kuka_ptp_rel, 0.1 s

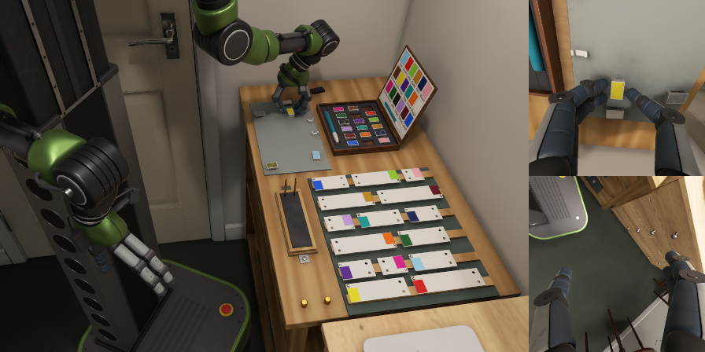R joints 7 -49 141 -1 -111 -2, 180 -232 1024, 36 -4 -93, 93 -9 36, 126, tips 0 -75 146, 12 74 147, -12 74 147. L joints 63 4 72 -20 -111 -31, 200 528 848, 0 0 -100, -83 -55 0, 25, tips 0 22 145, 12 -20 147, -12 -20 147. Torso joints 818. Base. Camera 536 -556 1708, -25 65 -71, 93 38 2

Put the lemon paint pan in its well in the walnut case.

; hold
